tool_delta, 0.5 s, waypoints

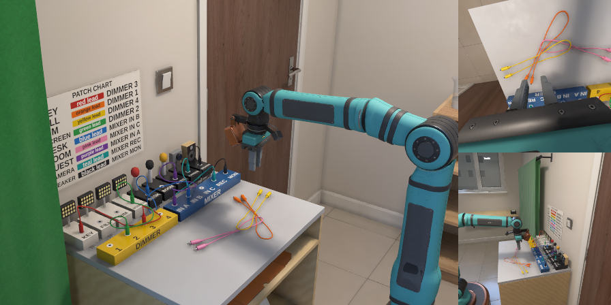R 98 774 1609, -2 100 1, -51 0 -86, 26. Camera 949, 1 41 91, 100 -2 0

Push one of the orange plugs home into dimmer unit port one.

R482492523502514427500
